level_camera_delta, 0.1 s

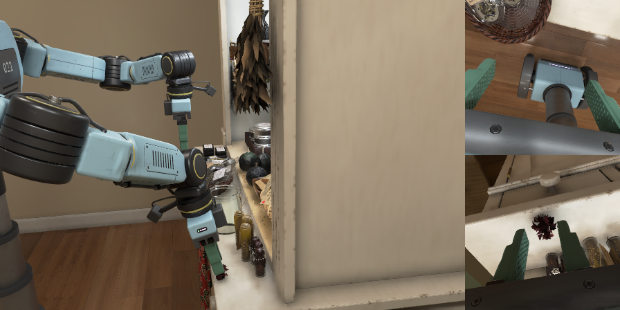R -49 467 761, 25 97 4, -13 -1 99, 34. L -147 328 1156, -1 100 0, 13 0 -99, 102. Camera 485, -1 31 95, 100 4 0

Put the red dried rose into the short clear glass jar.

R505517502500500499499 L500500500
